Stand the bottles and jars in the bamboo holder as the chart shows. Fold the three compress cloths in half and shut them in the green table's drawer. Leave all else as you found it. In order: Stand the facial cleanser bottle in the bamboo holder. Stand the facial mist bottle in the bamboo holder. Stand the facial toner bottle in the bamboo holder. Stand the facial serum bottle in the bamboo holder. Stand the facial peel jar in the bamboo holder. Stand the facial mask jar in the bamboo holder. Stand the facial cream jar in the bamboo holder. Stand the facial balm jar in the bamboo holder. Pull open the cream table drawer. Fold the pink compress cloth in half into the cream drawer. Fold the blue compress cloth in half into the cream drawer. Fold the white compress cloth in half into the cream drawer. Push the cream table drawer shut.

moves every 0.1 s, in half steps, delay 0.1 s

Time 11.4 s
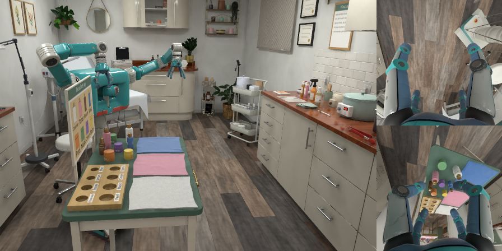C515 R381560671514595472592477470072t500457623i543500623m500543623r457500623e323517637 L477564816499600500450500413126t500573623i573500623m500427623r427500623e440543872

B495532527
B495533526
B495534525
B496534523
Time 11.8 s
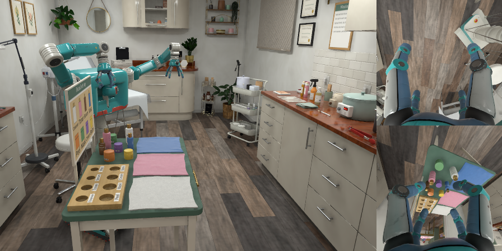C515 R384560673515595472594477473072t500457623i543500623m500543623r457500623e326517636 L474564822499600500453500411126t500573623i573500623m500427623r427500623e436543875

B496535521
B496536516
B496536515
B497536514
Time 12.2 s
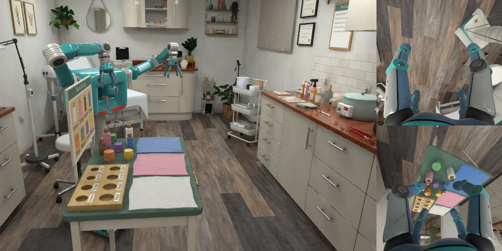C515 R387560675516595473595477477072t500457623i543500623m500543623r457500623e331517635 L470564828499600500457500410126t500573623i573500623m500427623r427500623e429543879

B497537511
B497537505
L499498498 B498538504
hold
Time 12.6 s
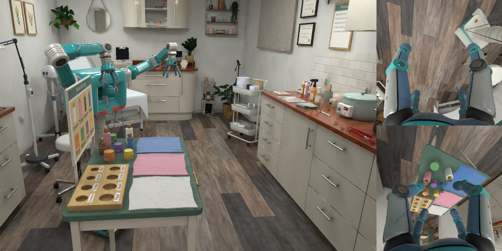C515 R388560676517595473595477479072t500457623i543500623m500543623r457500623e333517635 L468564830499600500459500409126t500573623i573500623m500427623r427500623e427543881

hold
hold
hold
hold
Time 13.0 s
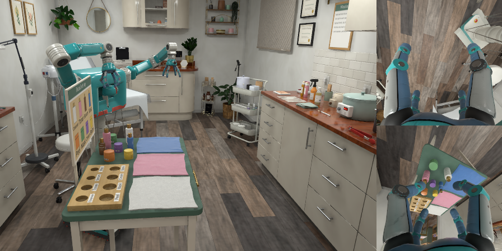C515 R389560676517595474595477480072t500457623i543500623m500543623r457500623e334517635 L468564831499600500460500408126t500573623i573500623m500427623r427500623e426543881

hold
hold
hold
hold
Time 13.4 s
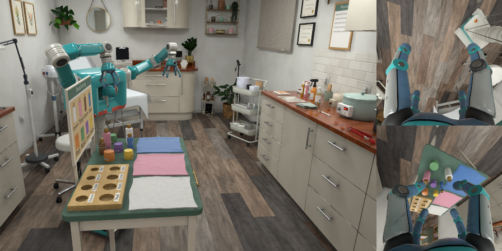C515 R389560676517595473595477480072t500457623i543500623m500543623r457500623e334517635 L468564831499600500460500408126t500573623i573500623m500427623r427500623e427543881

B500500500
hold
hold
hold
